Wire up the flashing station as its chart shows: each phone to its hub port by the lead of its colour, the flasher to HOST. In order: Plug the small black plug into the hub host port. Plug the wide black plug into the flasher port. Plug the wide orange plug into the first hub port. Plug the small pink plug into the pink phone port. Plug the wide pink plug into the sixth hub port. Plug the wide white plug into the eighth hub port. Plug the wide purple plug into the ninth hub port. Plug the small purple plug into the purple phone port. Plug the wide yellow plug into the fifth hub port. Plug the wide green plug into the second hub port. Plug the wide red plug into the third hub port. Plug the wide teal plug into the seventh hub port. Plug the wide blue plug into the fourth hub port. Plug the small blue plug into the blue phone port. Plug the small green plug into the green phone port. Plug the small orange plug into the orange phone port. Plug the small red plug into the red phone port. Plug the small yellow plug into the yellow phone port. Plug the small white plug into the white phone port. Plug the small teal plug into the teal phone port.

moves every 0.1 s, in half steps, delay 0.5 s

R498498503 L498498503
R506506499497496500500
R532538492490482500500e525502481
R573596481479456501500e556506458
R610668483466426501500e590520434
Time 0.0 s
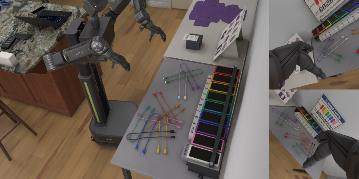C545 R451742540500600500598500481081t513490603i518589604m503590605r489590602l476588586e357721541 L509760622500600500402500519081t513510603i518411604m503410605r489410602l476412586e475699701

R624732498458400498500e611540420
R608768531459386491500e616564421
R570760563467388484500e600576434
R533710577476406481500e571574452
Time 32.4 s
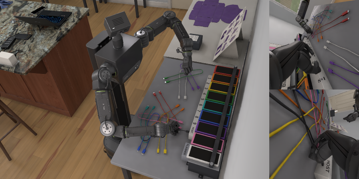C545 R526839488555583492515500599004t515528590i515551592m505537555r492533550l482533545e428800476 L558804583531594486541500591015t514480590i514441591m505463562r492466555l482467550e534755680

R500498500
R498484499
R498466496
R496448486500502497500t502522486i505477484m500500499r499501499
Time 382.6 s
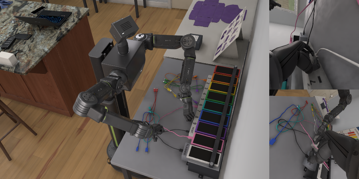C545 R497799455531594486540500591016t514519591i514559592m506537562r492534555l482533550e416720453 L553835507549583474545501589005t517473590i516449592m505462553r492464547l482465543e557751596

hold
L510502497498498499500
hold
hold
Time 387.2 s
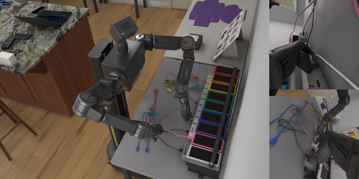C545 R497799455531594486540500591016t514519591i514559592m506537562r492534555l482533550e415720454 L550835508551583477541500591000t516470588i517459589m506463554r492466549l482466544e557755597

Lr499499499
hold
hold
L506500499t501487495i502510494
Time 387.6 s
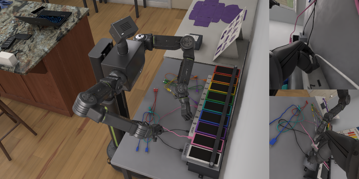C545 R497799455531594486540500591016t514519591i514559592m506537562r492534555l482533550e415720454 L550834508551583477541500591000t516470588i517459589m506462553r492465548l482465543e557754597

L499500502500500500500t500496499i500499499m500500503r500500501l500500501
L498498503t499506502i498487502m500502506r500501506l501501503
L495496503t499510503i498483502m500501505r500502507l501502506
L487482507t498512503i497483502
L476466514500502500500t498510502i499492501m499500505r500500504
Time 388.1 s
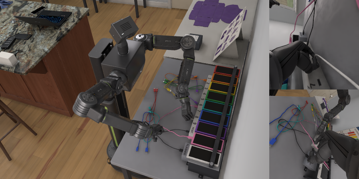C545 R497799455531594486540500591016t514519591i514559592m506537562r492534555l482533550e416720454 L550834508551583477541500591000t516470588i517459589m506462553r491464547l482465543e557754597

L477440530500510500500t499504500r500500502
L486416547500518500500t500499499i500501500m500500503l500501501e499410543
L504398567500532500500e492378568
L521390583500542500500
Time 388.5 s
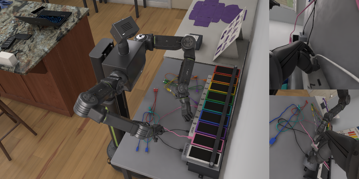C545 R498800455531594487540500591016t514519591i514559592m506537562r492534555l482533550e415720454 L550834508551583477541500591013t515478591i514443591m506463558r491466554l482467548e557754597

L538402604502550501500
L548420620502554501500
L555448630502552501500e465428602
L558472637500550500500e476478611
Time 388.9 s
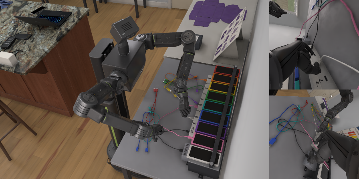C545 R498799455531594487540500591016t514519591i514559592m506537562r492534555l482533550e415720454 L547822514549583472549500587016t514481591i514441592m505464562r491466556l482467550e557742604

L560494644502550501500e486522619
L563506649504552501500e489550618
L562532645504554501500e496586606
L557562634506556499500e504610579
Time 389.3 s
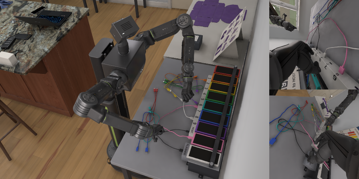C545 R498799455531594487540500591016t514519591i514559592m506537562r492534555l482533550e415720454 L554808531539582459572501569016t514481590i514441592m505464562r491466556l482468550e552723621

L547594611506554499500e511618544
L538610588504548498500e515618517
L526602561503538500500e513600500
L515582542503528500500
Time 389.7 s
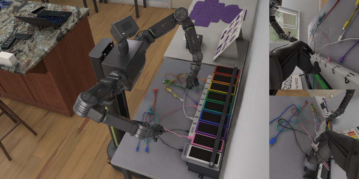C545 R498799455531594487540500591016t514519591i514559592m506537562r492534555l482533550e415720454 L564807553525582448589501545016t514481590i514441592m505464562r491466556l482468550e550729641

L507552526
L502526514501508498500
hold
hold
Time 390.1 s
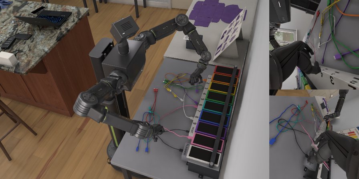C545 R498799455531594486540500591016t514519591i514559592m506537562r492534555l482533550e415720454 L570823568510582444598500518016t514481590i514441592m505464562r491466556l482468550e552748646

hold
hold
hold
hold
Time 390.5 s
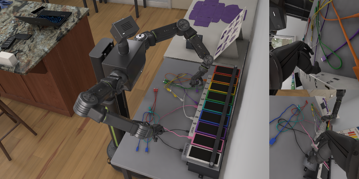C545 R498799455531594486540500591016t514519591i514559592m506537562r492534555l482533550e415720454 L571829571506583444599500511016t514481590i514441592m505464562r491466556l482468550e553753645

L498498499
hold
hold
L499500502
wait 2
L500524497501512496500
L501550493500522490500
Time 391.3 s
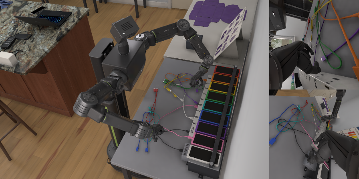C545 R498799455531594486540500591016t514519591i514559592m506537562r492534555l482533550e415720454 L571830571506583444599500511016t514481590i514441592m505464562r491466556l482468550e553753645

L501560493500520490500
L500552497501512493500
L497532500
R498498503
hold
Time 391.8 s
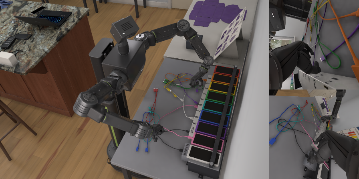C545 R498799455531594486540500591016t514519591i514559592m506537562r492534555l482533550e415720454 L571833571505583444600498506016t514481590i514441592m505464562r491466556l482468550e554755642

hold
hold
Lt500498500i500502501
L500502503t500496500i500504501
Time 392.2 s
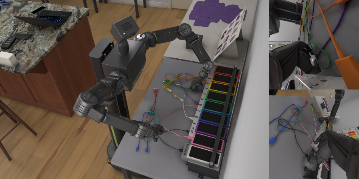C545 R498799455531594486540500591016t514519591i514559592m506537562r492534555l482533550e415720454 L571839570505583444600495500015t514481590i514442591m505464562r491466556l482468550e555758639

Lt500496500
Lt500496500i500504501
Li500504501
Lt500498500i500504501
Lt500498500i500504501
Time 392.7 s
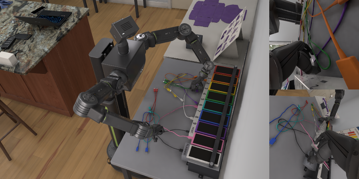C545 R498799455531594487540500591016t514519591i514559592m506537562r492534555l482533550e415720454 L571839570504583444600495500014t514480590i514442591m505464562r491466556l482468550e555758639

Lt500497500i500504501
Lt501497498i501504498r500500499
Lt502486492i503513492m500500498r500500498l500499498
Lt503478486i505521485m500500497r500500497l501500498
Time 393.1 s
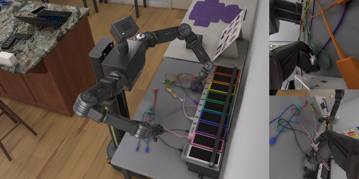C545 R498799455531594486540500591016t514519591i514559592m506537562r492534555l482533550e416720454 L571839570505583444600495500008t514475591i515446591m506464562r491466556l482468550e555758639

Lt503477486i504522484
Lt503477486i503523484m500500497r500500498l501500498
Lt503476485m500500497r500500498
Li505523483r500500498l500500498
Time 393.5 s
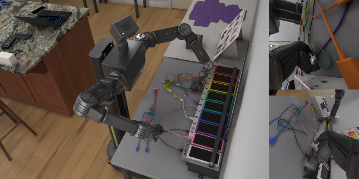C545 R498799455531594486540500591016t514519591i514559592m506537562r492534555l482533550e416720454 L571839570505583444600495500006t515474590i515448591m506464562r491466555l482468550e555758639

Lm500500497r500500498l500500498
hold
Lm500500498r500500498l500499498
Lm500500498r500499498
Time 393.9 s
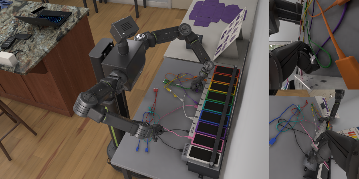C545 R498799455531594486540500591016t514519591i514559592m506537562r492534555l482533550e416720454 L571839570504583444600495500004t515473590i515449591m506463559r492466553l483467547e555758639

hold
hold
L488498486m500499499r500499499l500499499
L477494471500500503500
L463486456499496504500
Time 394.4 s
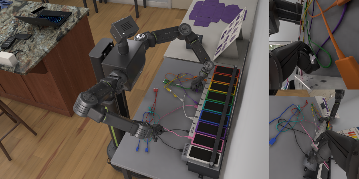C545 R498799455531594486540500591016t514519591i514559592m506537562r492534555l482533550e416720454 L571839570505583444600495500004t515473590i515449591m506463554r492466549l482466544e555758639

L455478447498492503500t502478485i505522483r500499499
L449470445498484503500t502480488i504520487m500499499r500499498l500499499
L451466446496480502500t501484491i503517490m500499498
L459470458496480502500t501483491m500500499
L469476468496484502500t502480488i504520487
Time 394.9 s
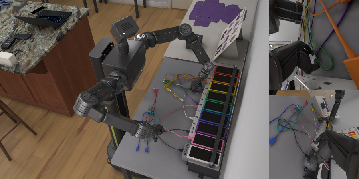C545 R498799455531594486540500591016t514519591i514559592m506537562r492534555l482533550e415720454 L569839566504583444600496501005t515473591i515449592m506462553r492465548l482465543e555758638

L470478467495482503500t503478486i504522484
L462476455495476503500t502482490i503519488r499499500
L448472434493466502500t502486493i503515491e505476481
L439470416493458502500t501485492i503516490
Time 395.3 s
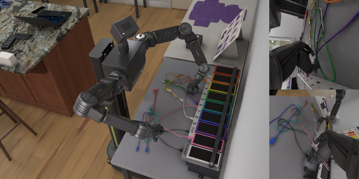C545 R498799455531594486540500591016t514519591i514559592m506537562r492534555l482533550e415720454 L561834557509582444599497510005t515473591i516449592m506462552r492464546l482464542e555755638

L433476404492454501500t502482490i504518488
L434482397493452499500t502480488i504520486m500500501
L434486392491452498500t503478486i505522484
L440492389492452497500t503475484i505524482
